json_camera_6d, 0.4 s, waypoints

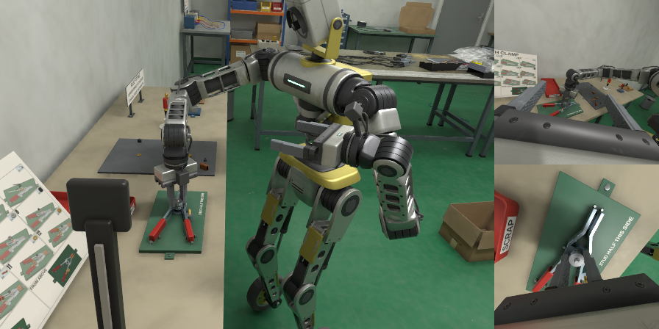R -204 105 1037, -6 87 48, 77 -27 58, 26. L 91 -63 751, -85 -24 48, 53 -40 74, 110. Base. Camera 648, 6 -87 -48
{"right": {"position": [-0.204, 0.105, 1.037], "rotation": [-0.636, -0.403, 0.658, 0.770, -0.268, 0.579], "gripper": 0.026}, "left": {"position": [0.091, -0.063, 0.751], "rotation": [-0.015, -0.884, -0.467, 0.533, -0.402, 0.745], "gripper": 0.110}, "base": [0.000, 0.000, 0.000]}

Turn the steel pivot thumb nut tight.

{"right": {"position": [-0.204, 0.106, 1.037], "rotation": [-0.607, -0.413, 0.679, 0.793, -0.261, 0.550], "gripper": 0.036}, "left": {"position": [0.091, -0.063, 0.751], "rotation": [-0.015, -0.884, -0.467, 0.533, -0.402, 0.745], "gripper": 0.110}, "base": [0.000, 0.000, 0.000]}
